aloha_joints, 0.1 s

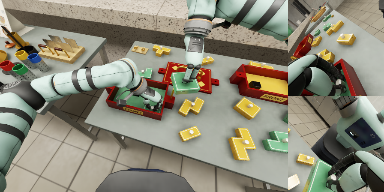R joints 105 53 -71 88 -93 133 29, 456 -118 205, 0 0 -100, -98 22 0, 7, tips 13 29 104, 20 49 106, 5 49 105. L joints 76 43 -60 111 104 -71 6, 429 -19 48, -4 -1 -100, 3 100 -1, 8, tips 12 -28 105, 21 -47 106, 5 -49 105. Torso joints 154. Base. Camera 203 3 472, 55 3 -83, 4 -100 -1
[1.326, 0.748, -1.054, 1.934, 1.820, -1.240, 0.103, 0.09, 0.012, -0.028, 0.105, 0.021, -0.047, 0.106, 0.005, -0.049, 0.105, 1.837, 0.920, -1.241, 1.538, -1.627, 2.328, 0.513, 0.09, 0.013, 0.029, 0.104, 0.020, 0.049, 0.106, 0.005, 0.049, 0.105, 0.154, 0.000, 0.000, 0.000]

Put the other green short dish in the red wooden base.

[1.326, 0.748, -1.054, 1.934, 1.821, -1.240, 0.103, 0.12, 0.012, -0.027, 0.104, 0.021, -0.048, 0.105, 0.005, -0.050, 0.105, 1.838, 0.921, -1.241, 1.538, -1.627, 2.328, 0.513, 0.00, 0.013, 0.036, 0.102, 0.019, 0.043, 0.104, 0.005, 0.045, 0.103, 0.154, 0.000, 0.000, 0.000]
